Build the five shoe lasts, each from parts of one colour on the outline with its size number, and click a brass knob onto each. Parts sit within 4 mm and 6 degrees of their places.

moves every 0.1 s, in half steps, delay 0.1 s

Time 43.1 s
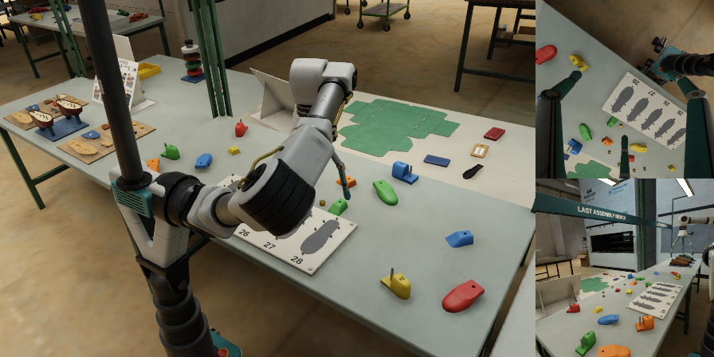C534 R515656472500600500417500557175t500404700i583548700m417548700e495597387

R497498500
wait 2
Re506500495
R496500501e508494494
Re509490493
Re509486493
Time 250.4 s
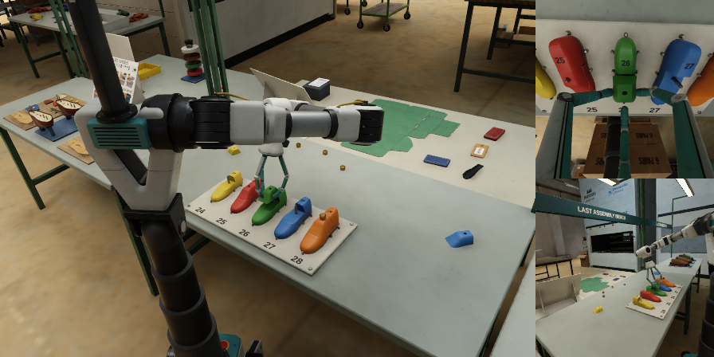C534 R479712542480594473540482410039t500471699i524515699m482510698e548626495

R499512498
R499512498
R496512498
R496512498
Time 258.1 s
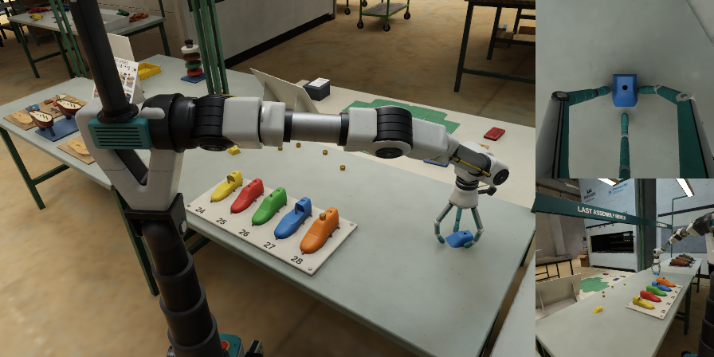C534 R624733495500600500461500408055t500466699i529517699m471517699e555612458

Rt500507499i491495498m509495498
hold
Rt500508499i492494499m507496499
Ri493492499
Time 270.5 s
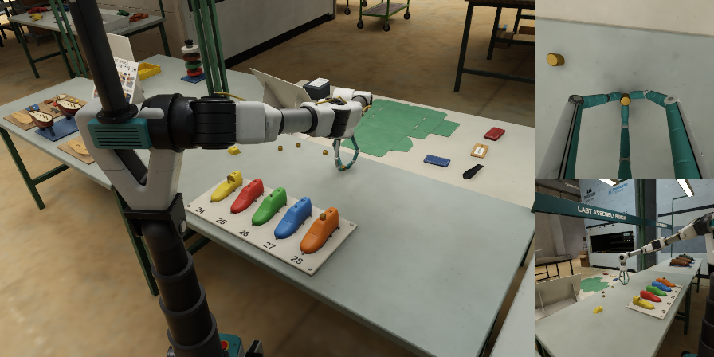C534 R553732607500600500544500410016t500487699i513508699m487508699e531634523

Rm519489492
Rt500514495
R498494497t500511496i485492494m515489493
R496488495t500509498i487494496m511490495
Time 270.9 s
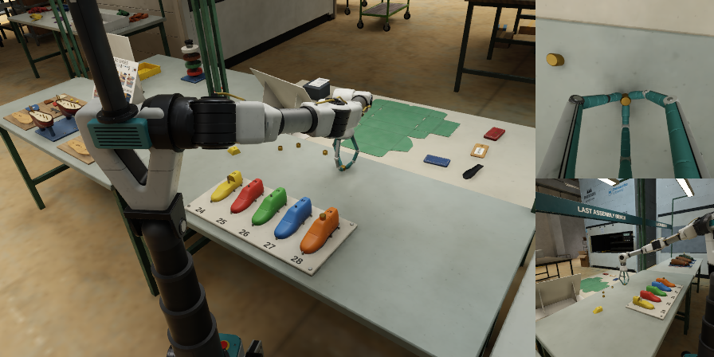C534 R553732607500600500544500410015t500488698i513507699m488509699e531634523

R495476494
R488450484
R478422469i488495496
R460396440
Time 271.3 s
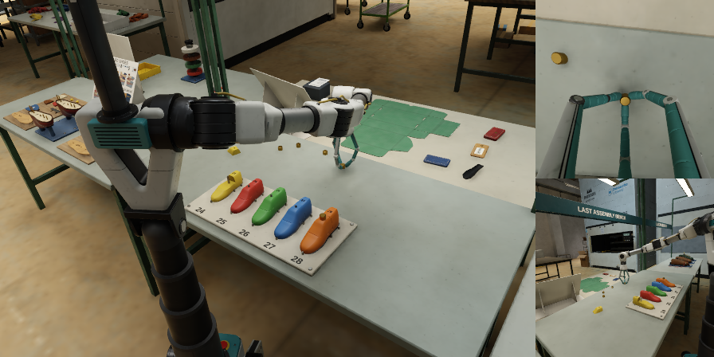C534 R552726605501600500544500410016t500487699i513507699m487508699e535631518

R443386408
R424402380t500511496i486493495m514490494
R410428359t500513495i484492494m516489493
R402460348t500514495i482491493m518487492
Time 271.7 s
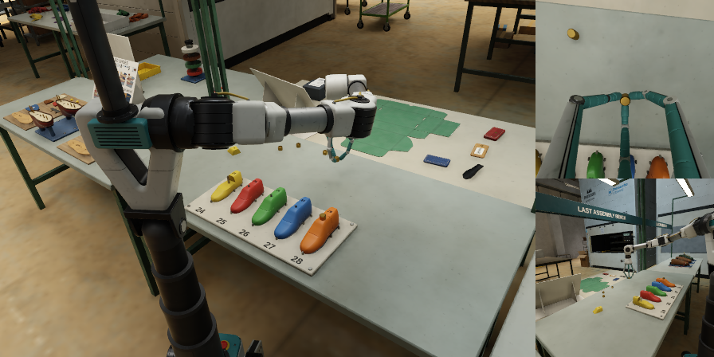C534 R542711588501600501544501410015t500487699i512508699m487508699e547624499

R401480344
R400492342
R398496344
R398498344
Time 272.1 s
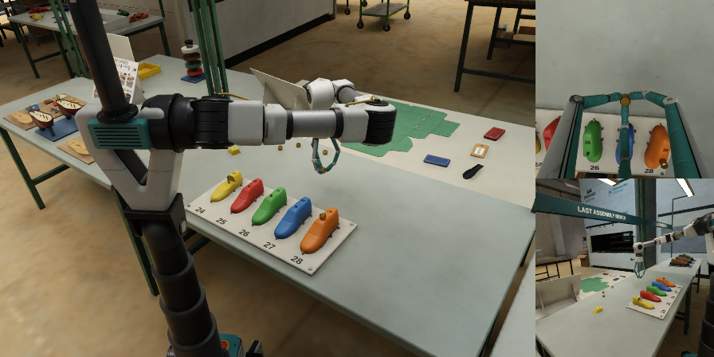C534 R526708563501600501544501410015t500488699i512508699m487508699e553618480

R399500345
R404500351
R412498365
R429500390t500512496i485491494m516489493
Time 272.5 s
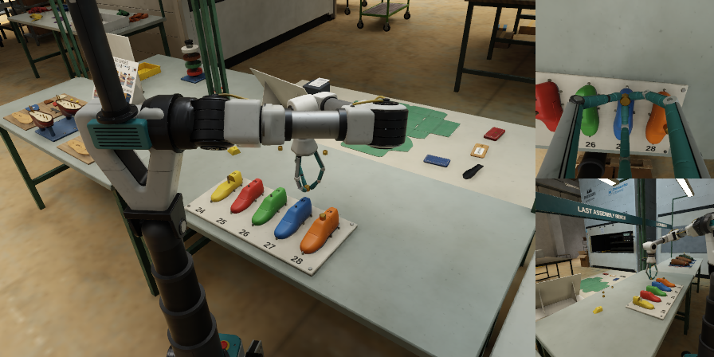C534 R511709539501600501544501410015t500488699i512508699m487508699e555612466

R447502419t500510497i487492495m514490494
R466506450t500509497i489493495m513491494
R482508476
R491506489i488494495
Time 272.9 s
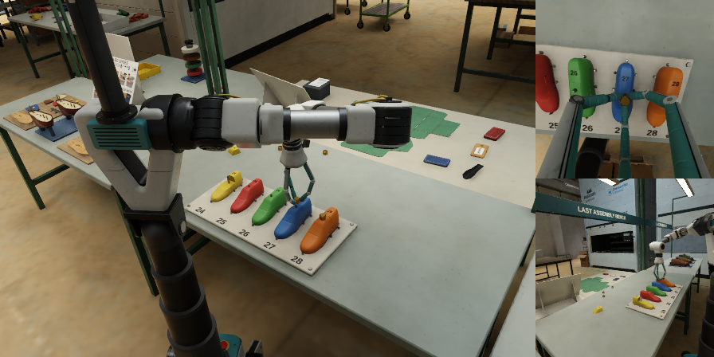C534 R504710528501600501544500410016t500487699i513507699m487508699e555609462

R496504495m513491495
hold
hold
hold
R497498500
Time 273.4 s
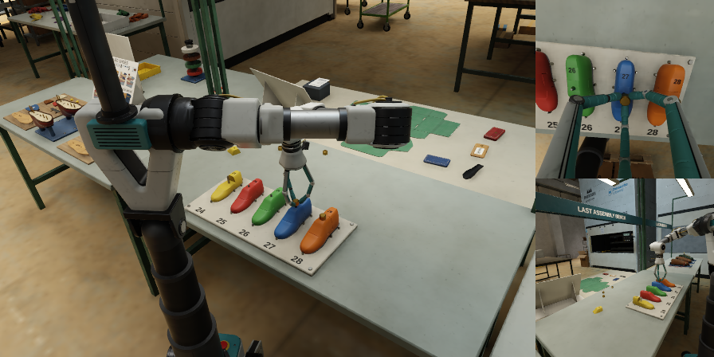C534 R504710528500600500544500410016t500487699i512507699m487508699e555609462

R496500501
R497500502
R497504502
R496508501
R496510498
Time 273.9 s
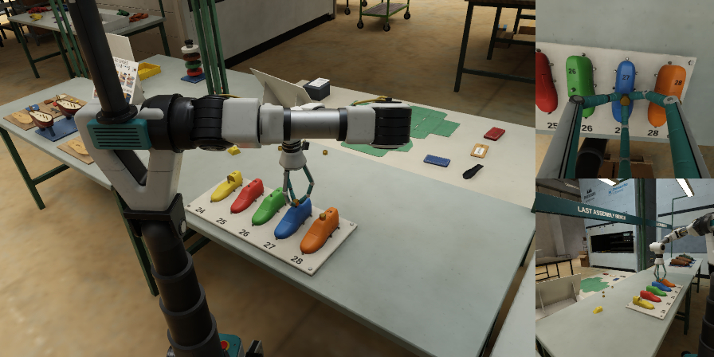C534 R504711529500600500544500410016t500487699i512507699m487508699e555610463

R496512498
R497512500
R497512500
R499510498
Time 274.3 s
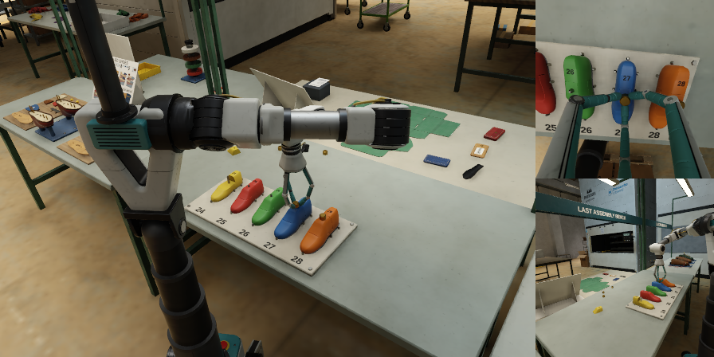C534 R504714529500600500544500410016t500487699i512507699m487508699e555611463

R498508497
R498496497t500511497i487493495m515489494
R499496498t500511496i486493495m516489493
hold
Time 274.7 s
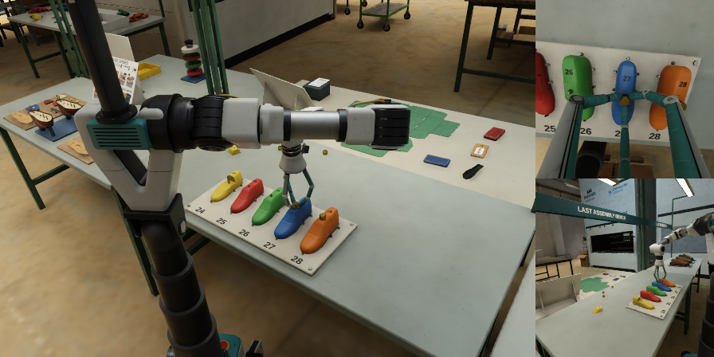C534 R504714529500600500544500410015t500487699i512507698m487507699e555611463

hold
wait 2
Rt500510497i488494496m514491494
Rt500504499i495497498m506496498
Rt500499500i501500500m499500500
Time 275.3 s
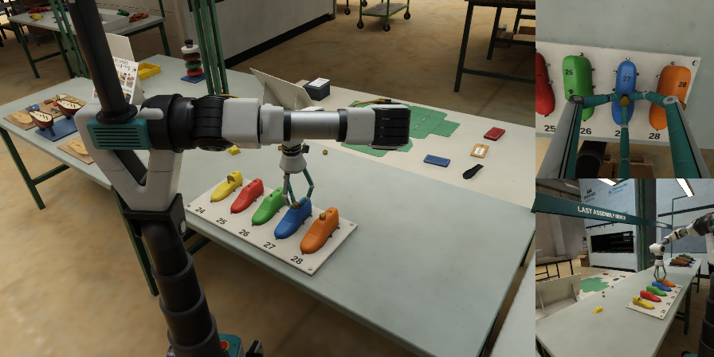C534 R504714529500600500544500410016t500487699i512508699m487508699e555611463

Rt500499500i501501500m499501500
Rt500498500i501501500m499501500
Rt500498500i502501500m499501500
R496498498m499501500
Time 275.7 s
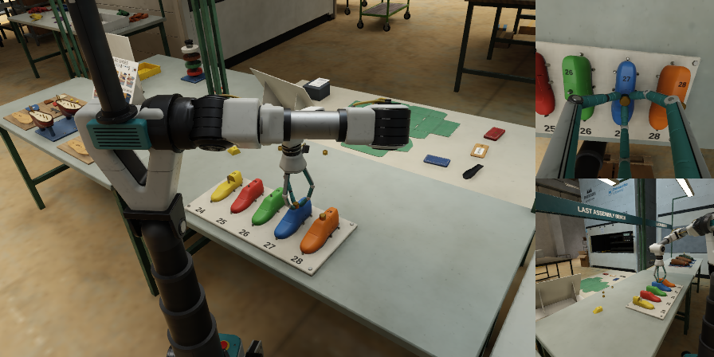C534 R504714529500600500544500410020t500485699i514509699m485509699e555611463

Ri501500500
Rt500498500
R496494498i501500500
R498490497t500498500
R498486497
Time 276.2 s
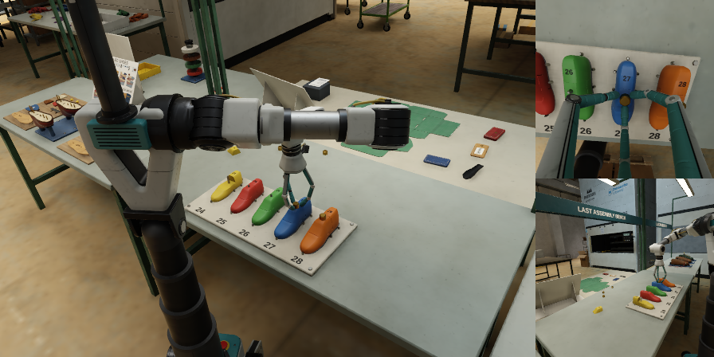C534 R504714529500600500544500410024t500482699i516509699m484509699e555611463

R498484497
R497484500
R497484500t500501500m501499500
R497484500t500504500i497498500m504498500
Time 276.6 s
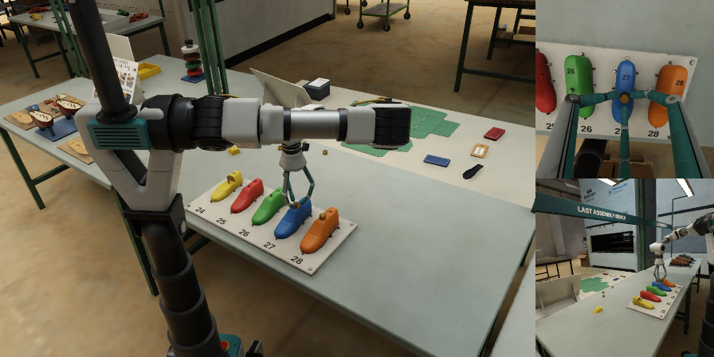C534 R504711528500600500544500410024t500481699i516509699m484509699e555610462

R498484497
Rt500504500m504498500
Rt500504500i497499500m504498500
R496500498t500504500i497499500m504498500
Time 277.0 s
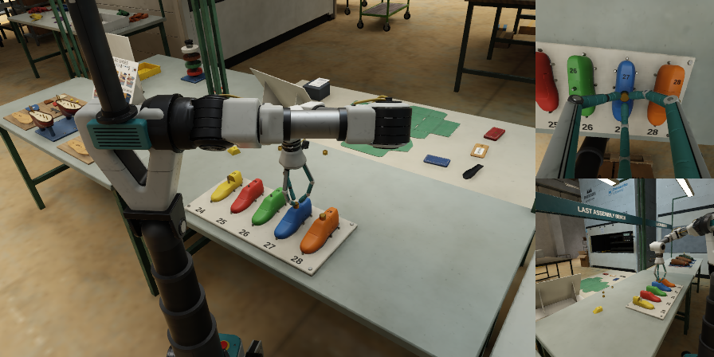C534 R504710528500600500544500410014t500487699i513507699m489507699e555609462

R496506498t500504500m504498500
R496510498t500504500i497498500m504498500
R498512497t500504500m504497500
R499514498t500499500i497498500
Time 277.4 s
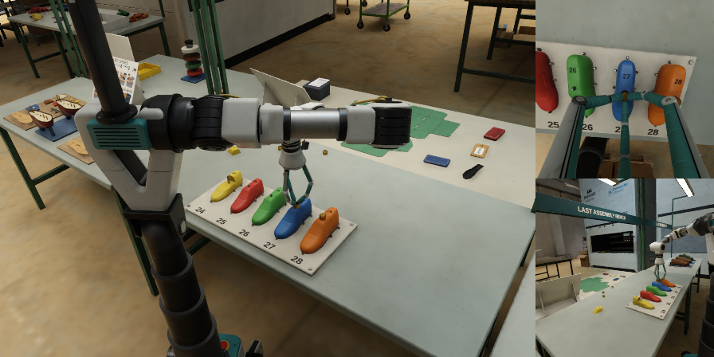C534 R503711528500600500544500410007t500491700i510506699m492505699e555610462

R500518500i501501500
R500522500i501501500m504497500
R501526502m503498501
R501530502
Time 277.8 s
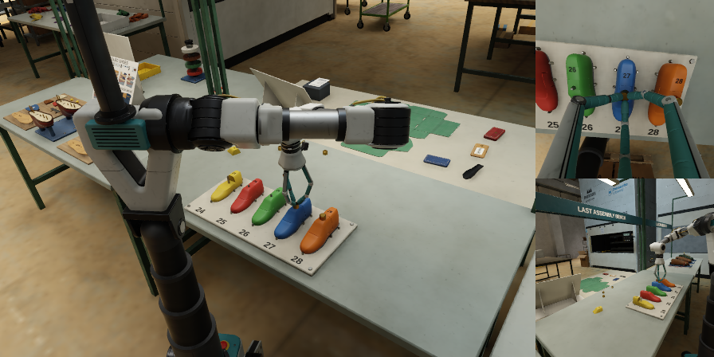C534 R503711528500600500544500410008t500490699i511505699m494505698e555610462

R501500502t500499501i501502501
Rm502498502
R501500502m502498501
Rt500499500m503498501
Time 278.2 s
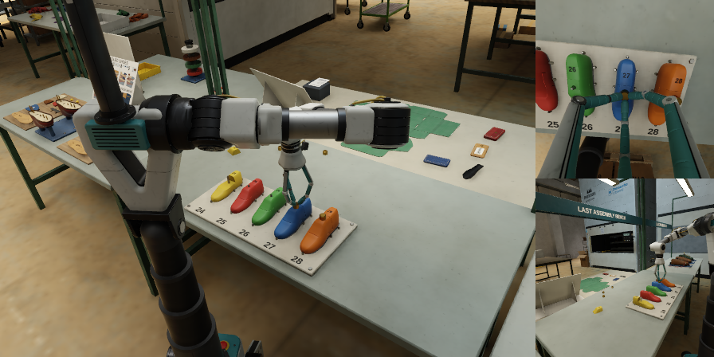C534 R503711528500600500544500410009t500489700i512507700m494504699e555610462

Rm504498500
Rt500501500i499499500m501500500
Rt500507498i492495497m507496497
Rt500513495i485491494m514492493
Rt500510496i489493495m512493495
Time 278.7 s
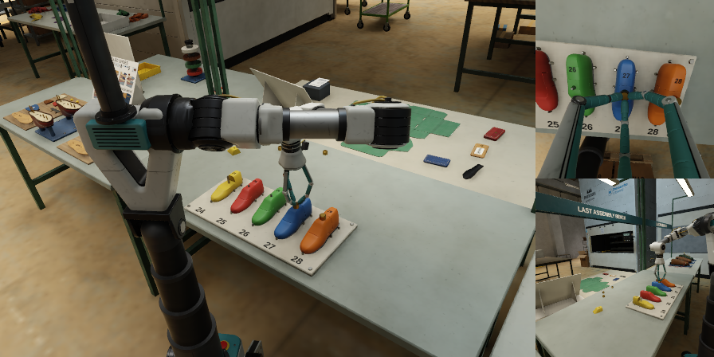C534 R504711528500600500544500410003t500490699i509506699m497502698e555610462

R499496498t500511496i489492495m508495496
R499488498t500512496i488491495m508495496
R506470508i488492495m509495496
R521448524500498500500t500512495i487491494m511494495
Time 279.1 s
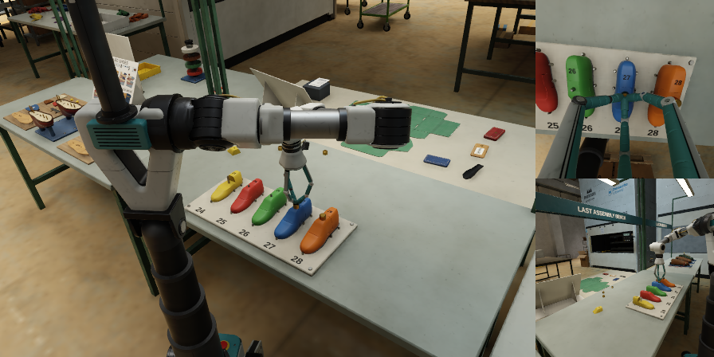C534 R504710528500600500544500410000t500492698i507505698m500500696e555609462

R545442548t500509497i490493496m507496497
R569450573500498500500t500499499i500498499m496502500
R583468587500496500500t500489501i510504501m484509502
R585482589t500486501i512505502m482510503
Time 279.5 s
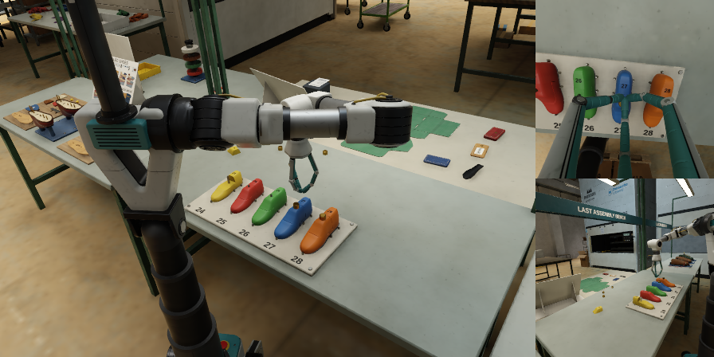C534 R512702537500600500545500411001t500491698i507506698m498501696e555609463

R568492571
R547496547
R524498524
hold
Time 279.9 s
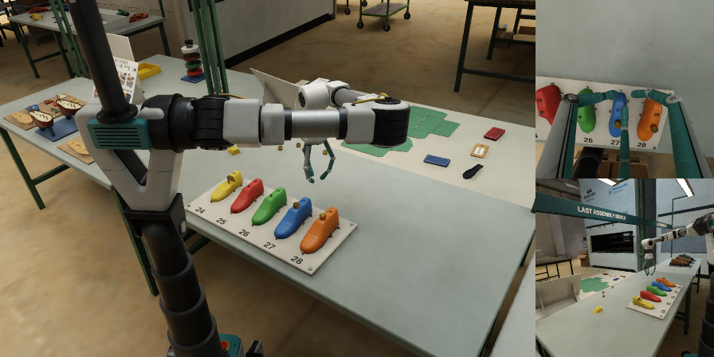C534 R523701548500600500546500411030t500478699i518510700m482510699e555611467

hold
hold
hold
hold
B503503500
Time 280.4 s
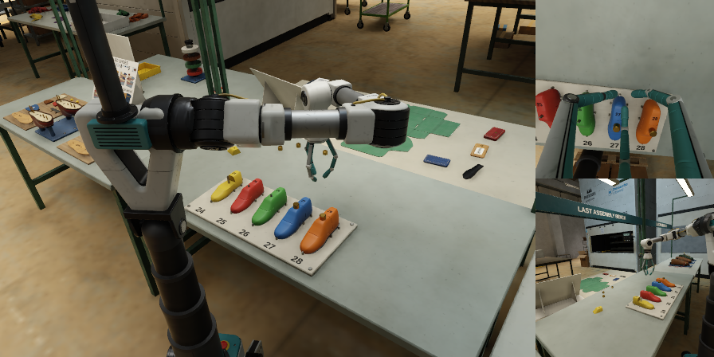C534 R524701549500600500546500411030t500478699i518511700m482510699e555611467

B510511500
B519521499
B527531499
B534538499
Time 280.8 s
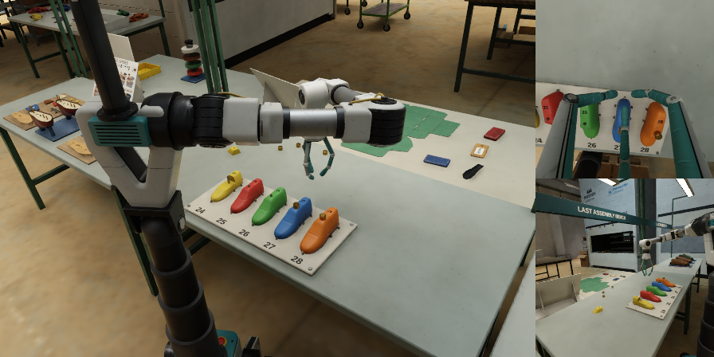C534 R519701557500600500546501411030t500478699i518511700m482510699e549612476

B540543499
B542545499
B541545499
B538541500
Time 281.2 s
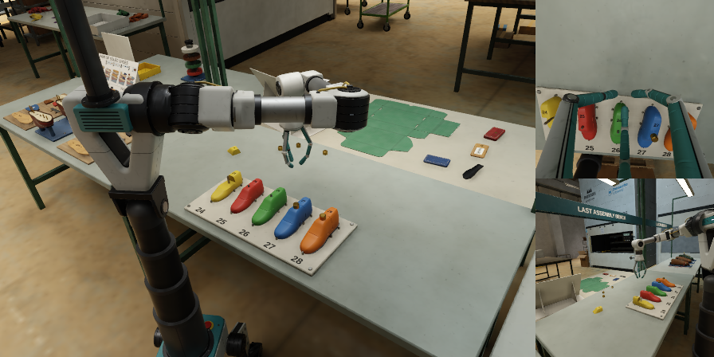C534 R501701578500600500546500411030t500478699i518511700m482510699e532612496

B533534500
B526526500
B517518499
hold
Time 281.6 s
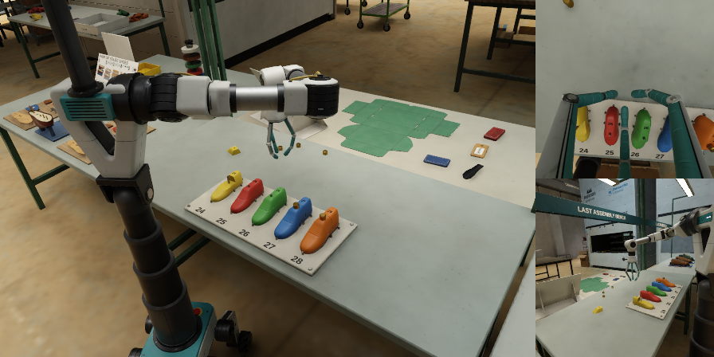C534 R491701591500600500546500411030t500478699i518511700m482510699e522611508

hold
hold
hold
hold
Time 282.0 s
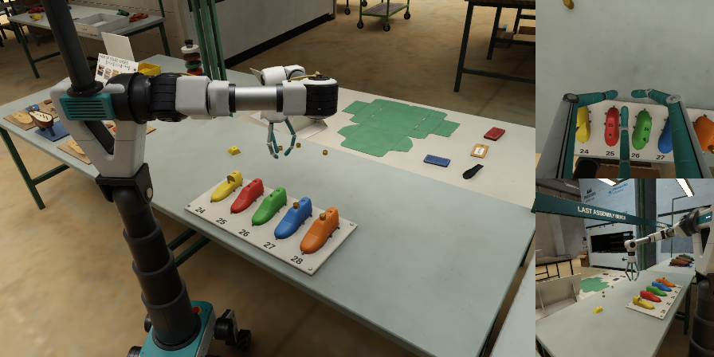C534 R493701590500600500545500411030t500478699i518511700m482510699e523611508

hold
hold
hold
hold
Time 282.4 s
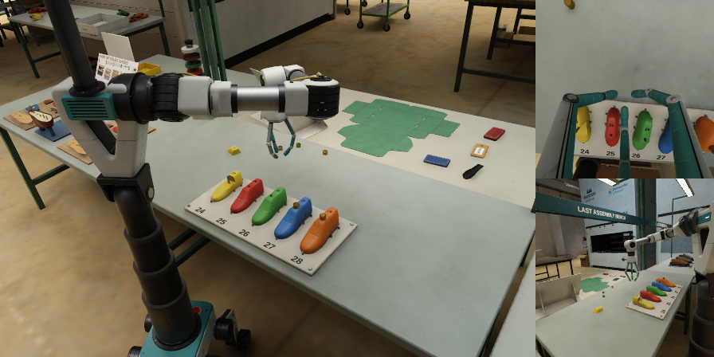C534 R492701591500600500545500411030t500478699i518511700m482510699e522611509

hold
hold
R501498502
R507498509
R528496529
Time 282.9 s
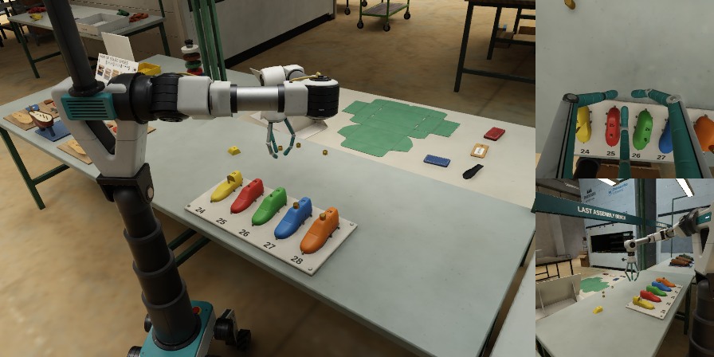C534 R492701591500600500545500411030t500478699i518511700m482510699e522612509

R549496550
R578496581
R601498604500502500500
R616502620
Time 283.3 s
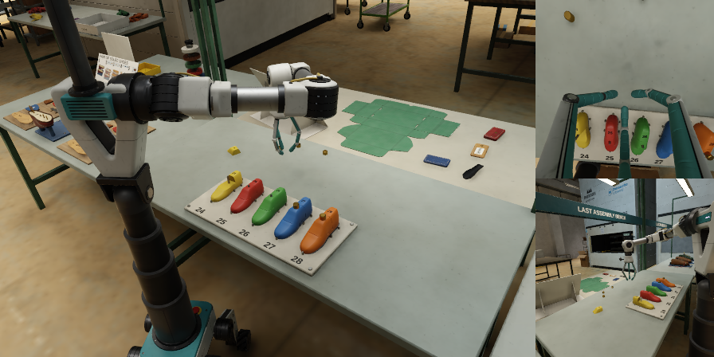C534 R501701600500600500545500411030t500478699i518511700m482510699e521616516

R623510625
R625528628502502499500
R621550626
R612574613
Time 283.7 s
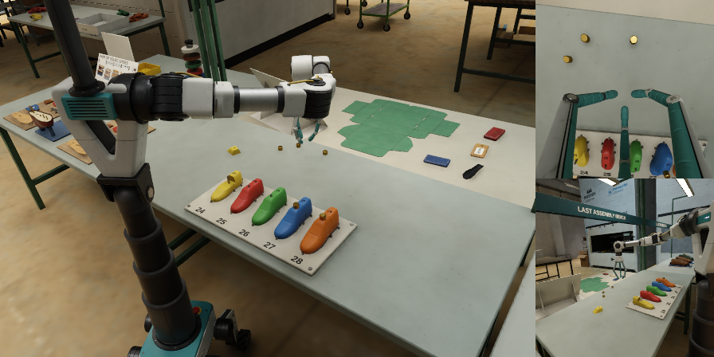C534 R522704621498600500544500410030t500478699i518511700m482510699e516623535

R595590599502502496500
R569590568
R542580541
R520556520
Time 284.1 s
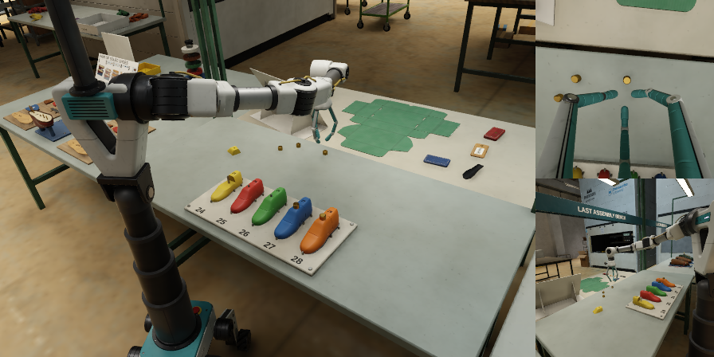C534 R537718637498600499543500410030t500478699i518511700m482510699e506629555

R507534505
R502514499
hold
R498498497
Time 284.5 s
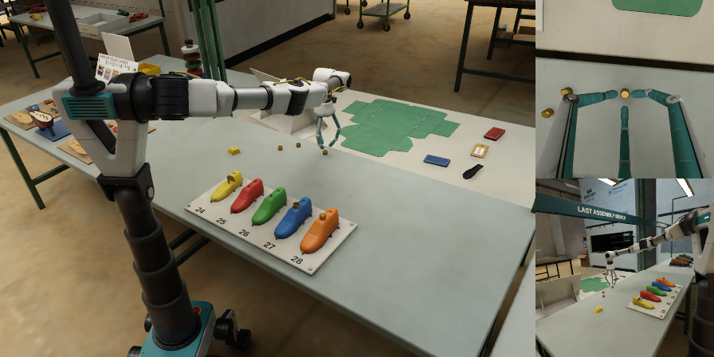C534 R539724639500600500543500410030t500478699i518511700m482510699e504631558

hold
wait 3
R495494497
hold
hold
